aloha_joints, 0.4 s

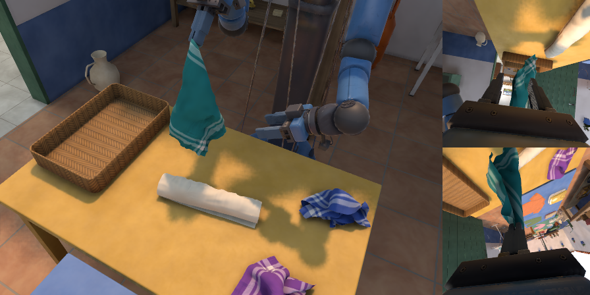R joints -21 18 135 -15 -109 25, 543 -100 419, 70 0 -71, 18 97 18, 2. L joints 9 14 86 61 -103 -86, 520 94 211, 1 -87 -50, 100 1 0, 52. Torso joints 763. Base. Camera 1155 291 810, -61 -32 -72, -48 88 2
[0.162, 0.248, 1.498, 1.069, -1.791, -1.492, 0.55, -0.358, 0.315, 2.349, -0.260, -1.904, 0.430, 0.02, 0.763, 0.000, 0.000, 0.000]

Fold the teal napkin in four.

[0.127, 0.094, 1.672, 1.067, -1.611, -1.377, 0.55, -0.358, 0.315, 2.350, -0.260, -1.904, 0.430, 0.00, 0.763, 0.000, 0.000, 0.000]
